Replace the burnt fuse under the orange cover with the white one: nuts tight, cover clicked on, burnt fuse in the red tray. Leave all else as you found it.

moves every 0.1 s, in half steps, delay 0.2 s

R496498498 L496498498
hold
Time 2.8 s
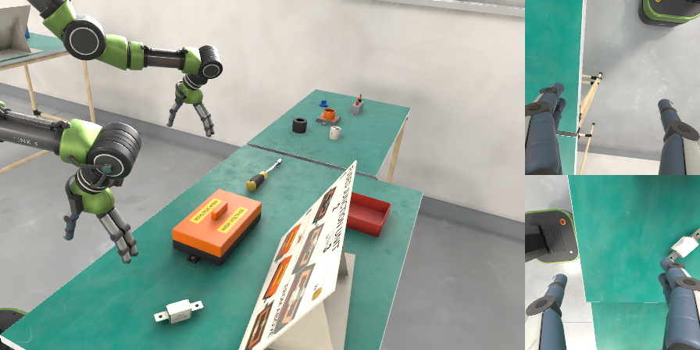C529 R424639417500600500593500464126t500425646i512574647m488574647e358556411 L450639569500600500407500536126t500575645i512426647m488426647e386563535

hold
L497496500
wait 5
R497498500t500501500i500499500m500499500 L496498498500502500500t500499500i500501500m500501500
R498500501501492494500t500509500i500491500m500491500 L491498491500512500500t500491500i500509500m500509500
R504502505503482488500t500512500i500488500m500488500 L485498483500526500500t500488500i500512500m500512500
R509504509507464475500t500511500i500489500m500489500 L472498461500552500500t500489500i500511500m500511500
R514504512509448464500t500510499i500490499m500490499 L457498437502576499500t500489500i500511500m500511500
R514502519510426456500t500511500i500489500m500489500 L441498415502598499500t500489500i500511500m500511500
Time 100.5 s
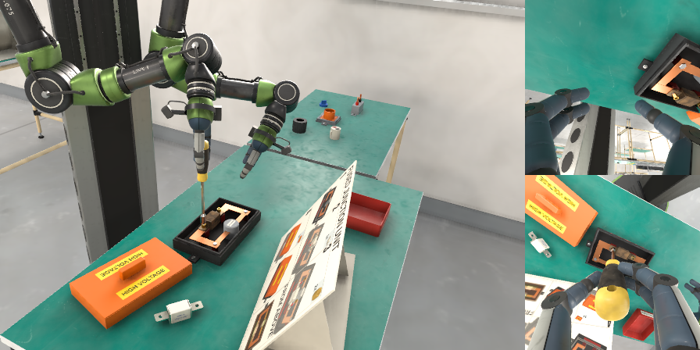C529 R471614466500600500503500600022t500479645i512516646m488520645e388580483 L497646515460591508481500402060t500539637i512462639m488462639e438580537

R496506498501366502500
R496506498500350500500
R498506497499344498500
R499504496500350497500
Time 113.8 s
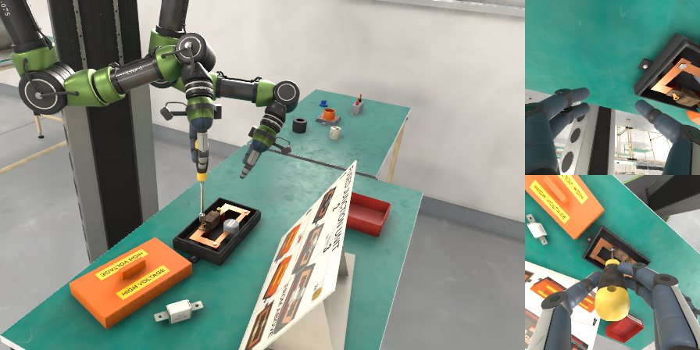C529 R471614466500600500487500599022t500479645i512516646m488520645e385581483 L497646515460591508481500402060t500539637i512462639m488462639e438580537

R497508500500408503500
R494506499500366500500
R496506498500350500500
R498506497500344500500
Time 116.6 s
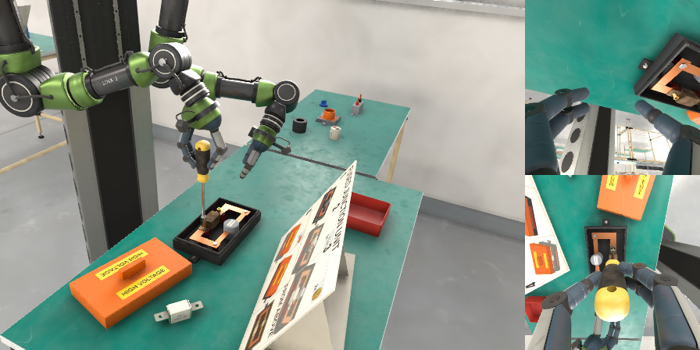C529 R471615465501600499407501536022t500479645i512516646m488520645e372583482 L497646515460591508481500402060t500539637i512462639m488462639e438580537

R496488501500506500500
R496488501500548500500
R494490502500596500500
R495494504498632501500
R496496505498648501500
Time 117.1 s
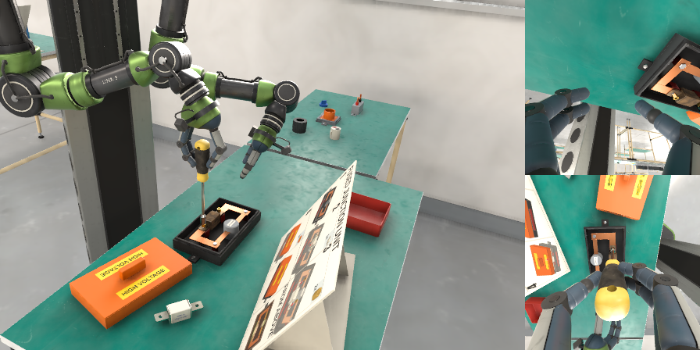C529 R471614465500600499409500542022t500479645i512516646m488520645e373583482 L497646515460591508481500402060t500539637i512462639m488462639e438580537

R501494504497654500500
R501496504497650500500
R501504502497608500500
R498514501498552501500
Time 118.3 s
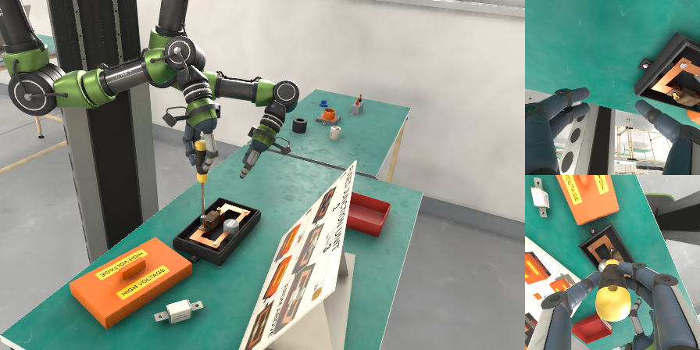C529 R471615466498600500433499575022t500479645i512516646m488520645e377582483 L497646515460591508481500402060t500539637i512462639m488462639e438580537

R497488500500526497500
R495490504500588500500
R496494505500630500500
R499496506499648498500
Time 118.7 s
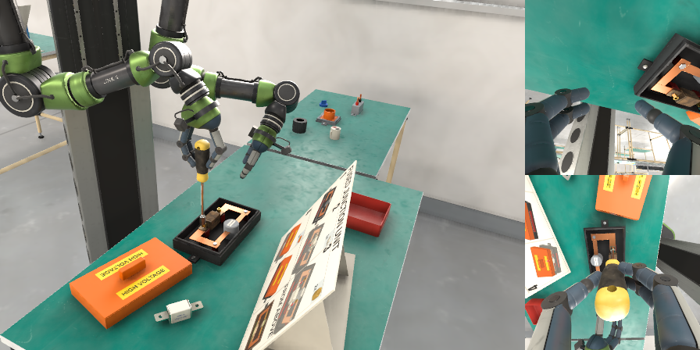C529 R471614465500600499410500543022t500479645i512516646m488520645e373583482 L497646515460591508481500402060t500539637i512462639m488462639e438580537

R501494504497656500500
R500496503497650500500
R500504503496608501500
R498512501498552501500
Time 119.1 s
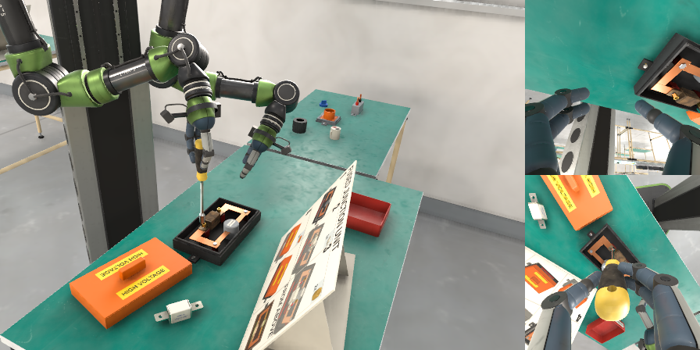C529 R470614466499600500466499594022t500479645i512516646m488520645e382582483 L497646515460591508481500402060t500539637i512462639m488462639e438580537

R497514500498472501500
R496508498501410502500
R494506499500366500500
R496506498500350500500
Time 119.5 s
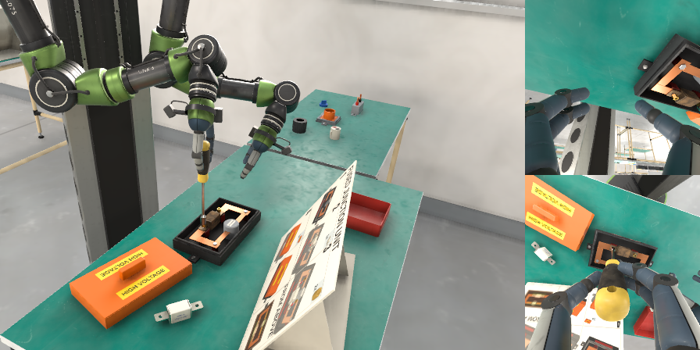C529 R471615466499600499506501600022t500479645i512516646m488520645e388580483 L497646515460591508481500402060t500539637i512462639m488462639e438580537

R498506497499344498500
R499504496499350498500
R500496497500392497500
R500488497500448497500
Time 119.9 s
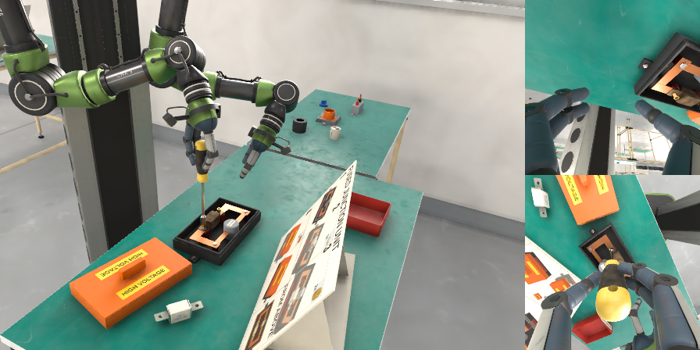C529 R471615466499600499434500575022t500479645i512516646m488520645e377582483 L497646515460591508481500402060t500539637i512462639m488462639e438580537

R498488501500524497500
R497490502499588498500
R496494505500630500500
R498496504499650498500
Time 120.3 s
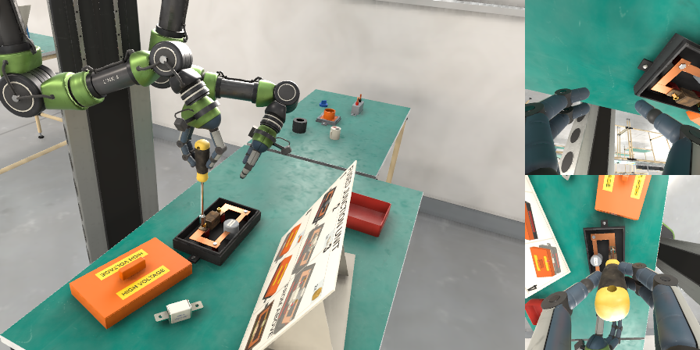C529 R471614465500600499410500543022t500479645i512516646m488520645e373583482 L497646515460591508481500402060t500539637i512462639m488462639e438580537

R498496504497656500500
R500496503497648500500
R500504503497608500500
R498512501498552501500
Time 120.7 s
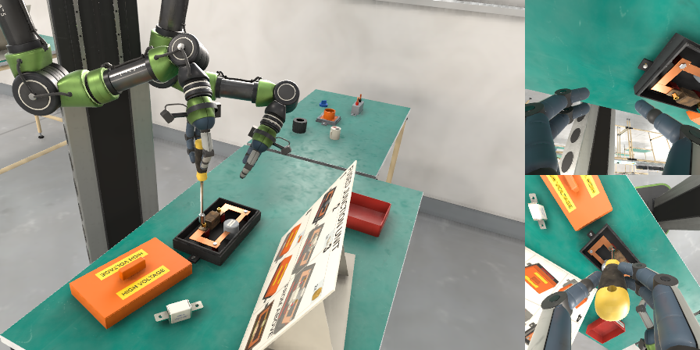C529 R470614466499600500466499594022t500479645i512516646m488520645e382582483 L497646515460591508481500402060t500539637i512462639m488462639e438580537

R497514500498474501500
R497506500498408501500
R494506499500366500500
R496506498500348500500
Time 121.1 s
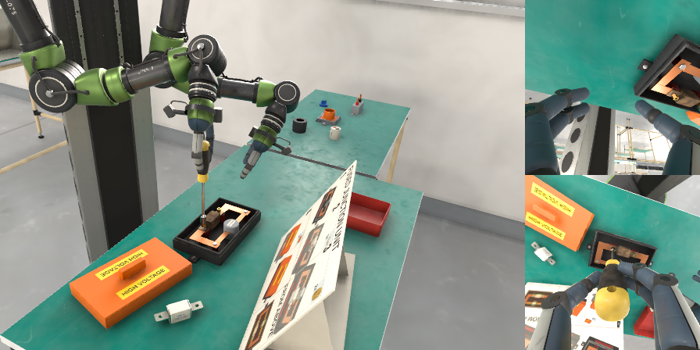C529 R471615466499600499506501600022t500479645i512516646m488520645e388580483 L497646515460591508481500402060t500539637i512462639m488462639e438580537

R498506497500344500500
R501504494499350498500
R502496496499392496500
R500488497499448496500
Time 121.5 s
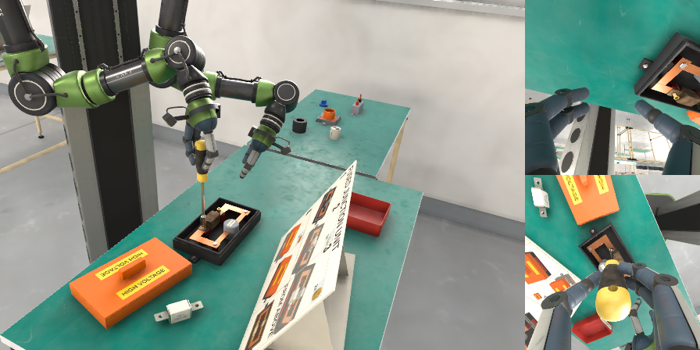C529 R471615466499600499433499575022t500479645i512516646m488520645e377582483 L497646515460591508481500402060t500539637i512462639m488462639e438580537

R498488501500526497500
R495490504500588500500
R496494505500630500500
R498496504499648498500
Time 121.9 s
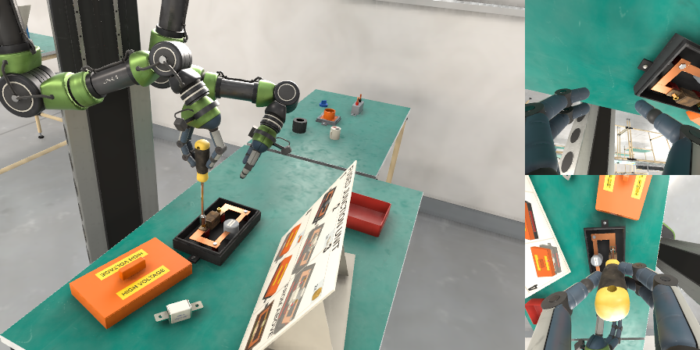C529 R471614465500600499410500543022t500479645i512516646m488520645e373583482 L497646515460591508481500402060t500539637i512462639m488462639e438580537

R501494504497656500500
R500496503497650500500
R500504503497608500500
R498512501498552501500
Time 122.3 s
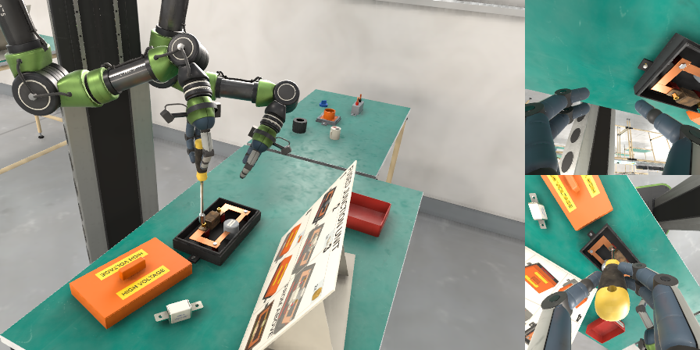C529 R470614466499600500466500594022t500479645i512516646m488520645e382582483 L497646515460591508481500402060t500539637i512462639m488462639e438580537

R497514500498472501500
R497508500501410502500
R494506499500366500500
R496506498500350500500
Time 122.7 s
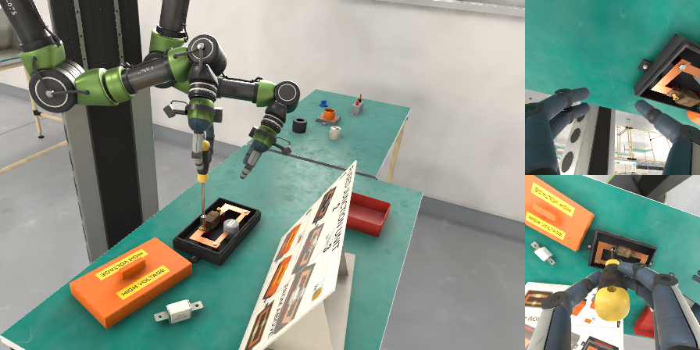C529 R471615466499600499506501600022t500479645i512516646m488520645e388580483 L497646515460591508481500402060t500539637i512462639m488462639e438580537

R498506497499344498500
R499504496499350498500i500480492m500475488
R500496497499392496500
R500488497500446497500
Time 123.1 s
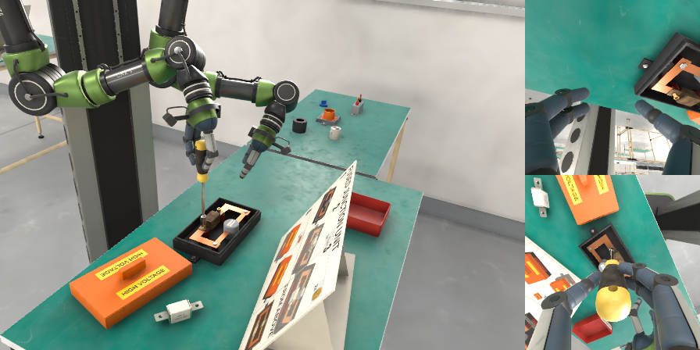C529 R471615466499600499434499575022t500479645i512516646m488520645e377582483 L497646515460591508481500402060t500539637i512462639m488462639e438580537

R498488501500524497500
R497490502500588500500
R496494505500632500500
R498496504499650498500
